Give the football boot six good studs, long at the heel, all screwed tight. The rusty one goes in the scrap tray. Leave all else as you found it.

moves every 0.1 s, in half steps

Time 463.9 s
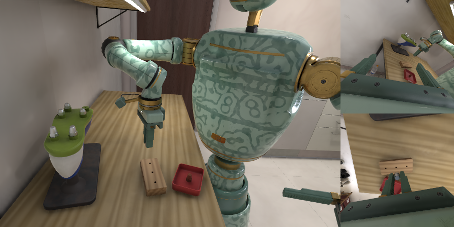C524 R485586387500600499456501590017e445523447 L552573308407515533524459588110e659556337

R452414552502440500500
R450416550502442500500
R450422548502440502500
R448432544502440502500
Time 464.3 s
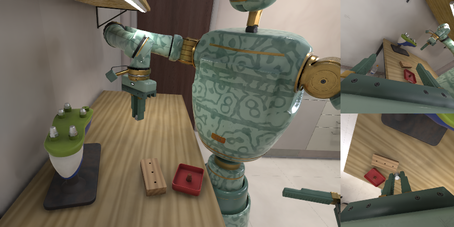C524 R475568398500600499422501563017e443511463 L552573308407515533524459588110e659556337

R446452538502440500500
R444470536502440500500
R441486533502442502500
R439496529500442502500
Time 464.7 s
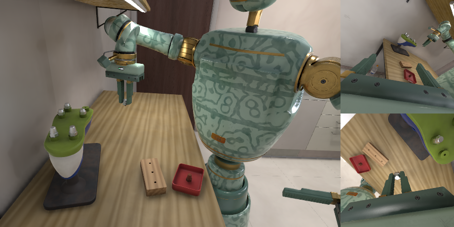C524 R465562405501600500404501529017e444507475 L552573308407515533524459588110e659556337

R437500525500440502500
R435500523500440502500
R435500519502442502500
R433498515502440502500
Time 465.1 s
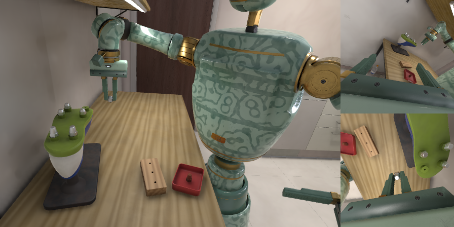C524 R449562410501600500402501480017e445507482 L552573308407515533524459588110e659556337

R430498511500440502500
R430500507500442502500
R434500505500446502500
R442500501500452502500e502488494
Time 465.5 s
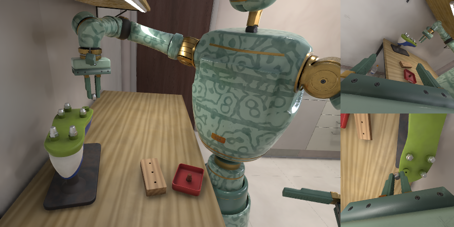C524 R435562412501600500419500441017e445506483 L552573308407515533524459588110e659556337

R458500500500466502500
R474502499500478502500
R488502501
hold
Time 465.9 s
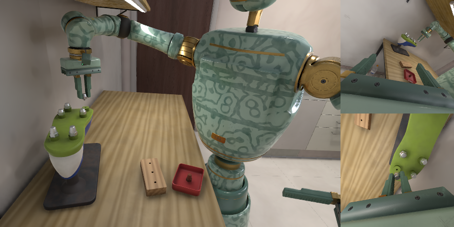C524 R428562411500600499431500428017e445505482 L552573308407515533524459588110e659556337

R502500500500500500500
R502500500
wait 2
R500500500
R502504500
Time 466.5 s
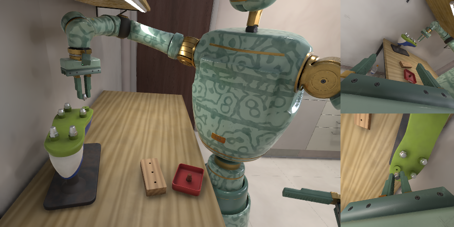C524 R428562411500600499431500428017e445505482 L552573308407515533524459588110e659556337

R502512500
R502518502
R502522502502500500500
R502522502
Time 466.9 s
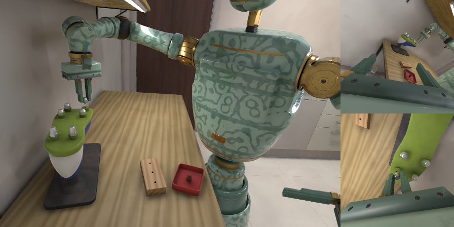C524 R428566411500600500431500428017e444507481 L552573308407515533524459588110e659556337

R500518500
R500512500
R500508502
R500506500
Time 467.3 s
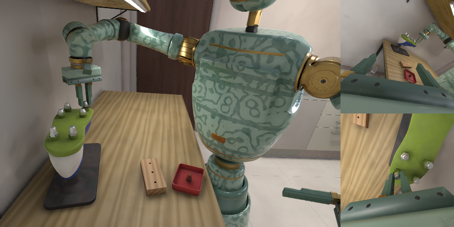C524 R428569411500600500431501428017e444508481 L552573308407515533524459588110e659556337

R500504500
R500502502
hold
hold
R500502500500526500500
